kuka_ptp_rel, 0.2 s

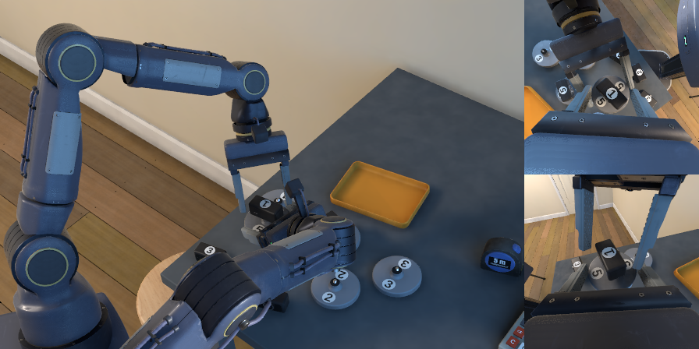R joints -29 70 1 63 50 62 68, 459 260 968, -37 79 -48, 91 42 0, 89. L joints 15 23 -2 91 10 71 -113, 457 267 1011, -3 -50 -87, -100 5 1, 73. Torso joints 524. Camera 357 -824 2162, 7 71 -70, 97 -20 -11

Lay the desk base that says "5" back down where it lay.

R: PTP_REL {A1 0.00, A2 -0.04, A3 0.01, A4 0.06, A5 0.01, A6 -0.03, A7 -0.02}
R: GRIP(73.0)
L: PTP_REL {A1 -0.31, A2 5.37, A3 2.89, A4 -7.10, A5 -5.96, A6 9.53, A7 -12.17}
